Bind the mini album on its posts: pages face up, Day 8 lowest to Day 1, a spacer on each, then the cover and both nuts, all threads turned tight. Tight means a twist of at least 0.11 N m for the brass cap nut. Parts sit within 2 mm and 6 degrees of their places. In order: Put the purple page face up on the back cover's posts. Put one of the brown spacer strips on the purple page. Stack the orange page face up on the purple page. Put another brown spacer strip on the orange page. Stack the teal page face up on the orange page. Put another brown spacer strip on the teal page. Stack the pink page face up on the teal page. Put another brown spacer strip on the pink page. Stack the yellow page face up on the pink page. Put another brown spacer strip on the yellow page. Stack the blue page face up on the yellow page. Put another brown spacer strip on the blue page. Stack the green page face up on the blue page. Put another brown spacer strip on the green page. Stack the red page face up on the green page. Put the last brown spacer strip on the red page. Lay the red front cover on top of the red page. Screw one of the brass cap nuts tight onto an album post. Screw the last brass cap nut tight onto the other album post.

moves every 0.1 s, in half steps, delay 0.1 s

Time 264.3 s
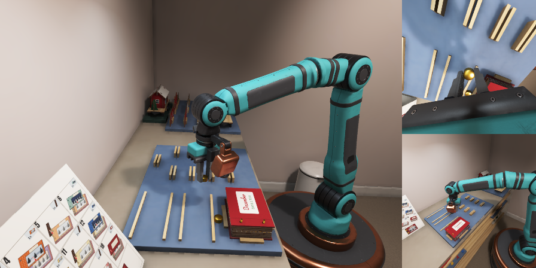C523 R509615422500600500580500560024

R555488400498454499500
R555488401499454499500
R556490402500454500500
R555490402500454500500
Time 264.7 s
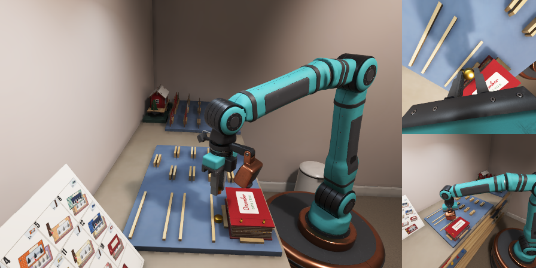C523 R518613404500600500560500580024

R555490404499456498500
R552490407497458499500
R543494425497466499500
R529500446498476501500
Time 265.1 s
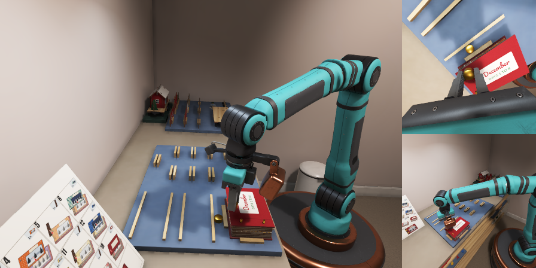C523 R528612387500600500536500593024

R516502473500486500500
R507504489
R504500499
hold
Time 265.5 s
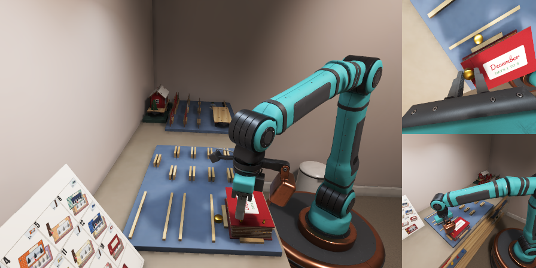C523 R530613381500600500528500596024

hold
hold
hold
R501496504
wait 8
R505502503
R507506502
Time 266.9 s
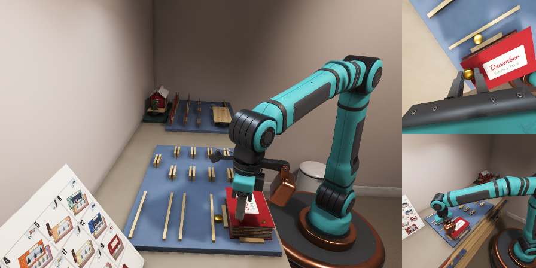C523 R530613381500600500528500596024

R508512500
R508514500
R506516500
R504516501
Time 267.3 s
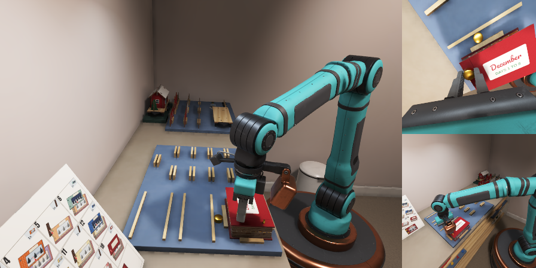C523 R531615381500600500528500596024

R502512501
hold
R501500502
hold
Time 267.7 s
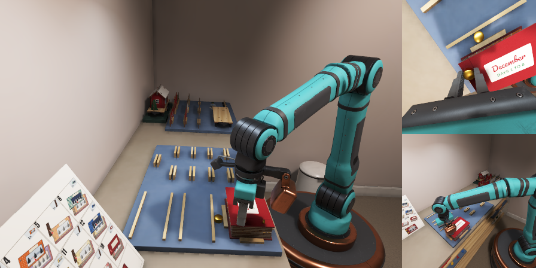C523 R532617381500600500528500596024

hold
R501500502498544501500
R501500502498586501500
R501500502500618500500
R502500504500626500500
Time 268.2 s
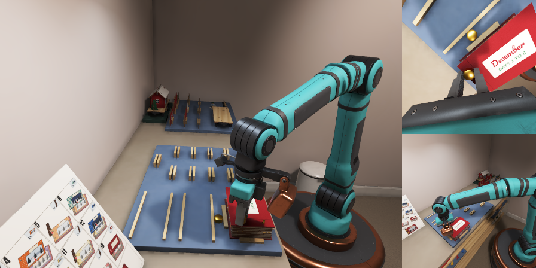C523 R532617381500600500556500583024

R503500503500628500500
R502500504499628502500
R503500504500628500500
R501500503500630500500
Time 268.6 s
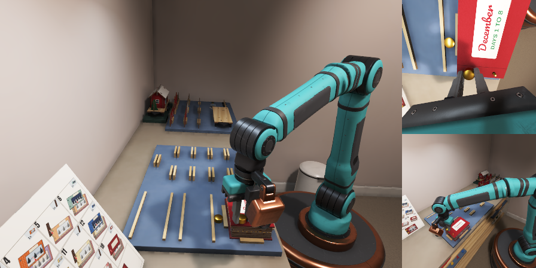C523 R532618381500600500598500520024

R502500502500630500500
R502500504500628500500
R503500503500628500500
R502500504500628500500
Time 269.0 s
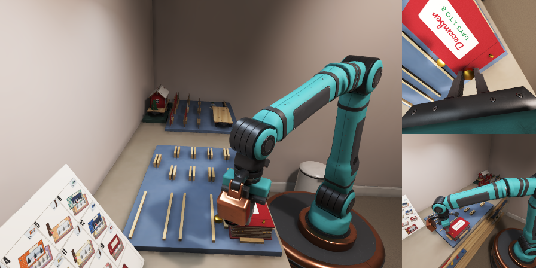C523 R532618381500600500584500445024

R503500503500628500500
R503500503500628500500
R503500504500628500500
R503500503500630500500
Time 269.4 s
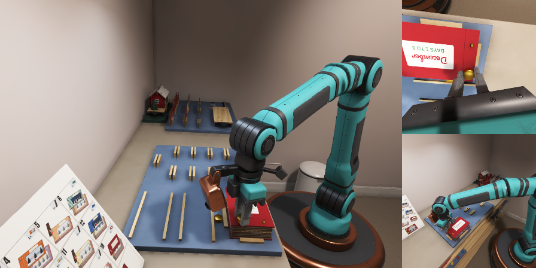C523 R532618381500600499521499402024

R504500502500630500500
R502500502502628500500
R502498501502628499500
R503498501500628500500
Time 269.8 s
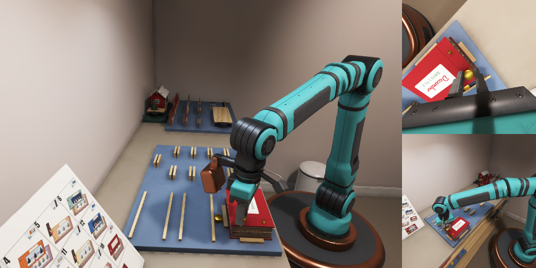C523 R532618381499600500446499416024

R502498503500628500500
R503498503498628499500
R502498501498628499500
R502498501500628500500
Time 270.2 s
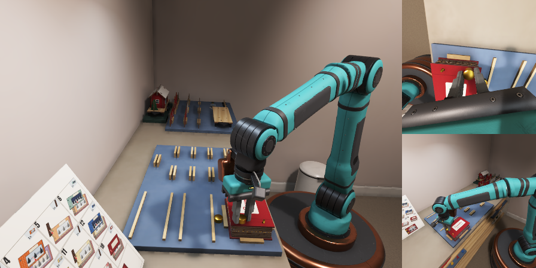C523 R532618381499600500402499478024

R502498502500628498500
R502498502500620498500
R502498501499584498500
R501498502500542500500
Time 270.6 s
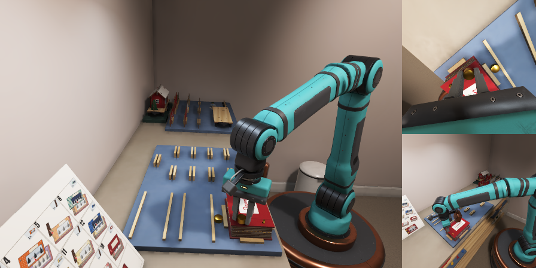C523 R532618381500600500414500551024

hold
R501498502
hold
R501498502500500500510
hold
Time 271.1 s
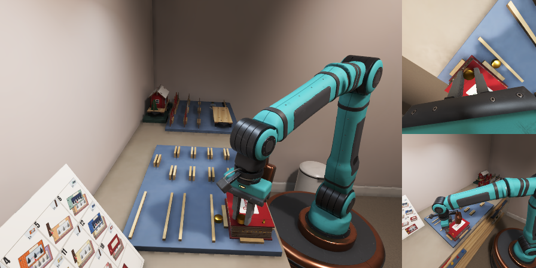C523 R532618381500600500420500560024

hold
hold
R502498503498498501500
R502498503498484501500
R502498503500464500500
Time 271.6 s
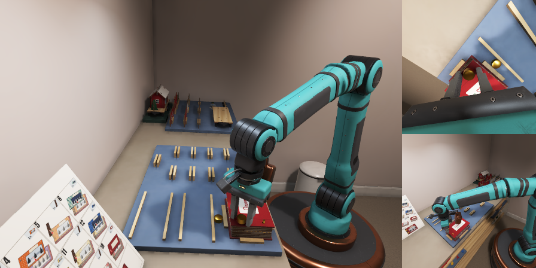C523 R532618381500600500420500560034

R503498500500428500500
R503498501500396500500
R503498501500374500500
R501496502500366500500
